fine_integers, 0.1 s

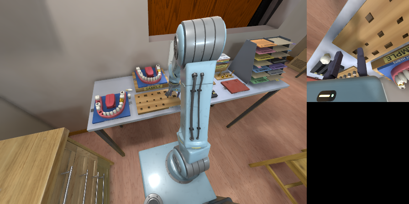R 462 -81 1009, 0 1 -100, 52 86 1, 39. Base. Head -14 51. Camera 14 166 1534, 61 -16 -78, -25 -97 0
46189,-8101,100908,-8435,-30243,-144,3880,0,0,0,-2506,8899

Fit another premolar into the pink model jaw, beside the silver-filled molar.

45821,-13642,100532,-9486,-29937,-147,3879,0,0,0,-2506,8899
